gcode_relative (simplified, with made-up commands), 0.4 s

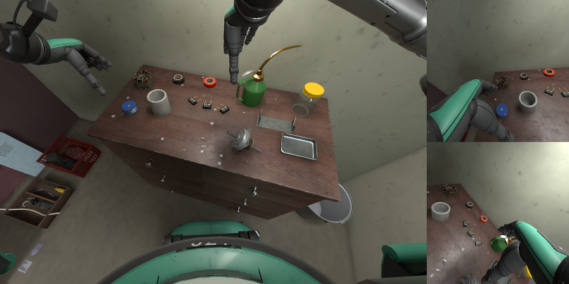R 493 -63 274, 0 0 -100, 100 0 0, 96, tips 15 -12 123, 21 106 124, 4 106 125, -13 107 122, -28 104 102. L 543 284 208, 9 -33 -94, -98 -18 -3, 96, tips 15 12 123, 21 -106 124, 4 -106 125, -13 -107 122, -28 -104 102. Camera 138 -3 500, 52 -3 -85, -5 -100 1

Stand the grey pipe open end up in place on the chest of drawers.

T2 G91 G1 X40.5 Y-62.4 Z-57.0 A-13.3 B-1.7 C6.5 S96.0
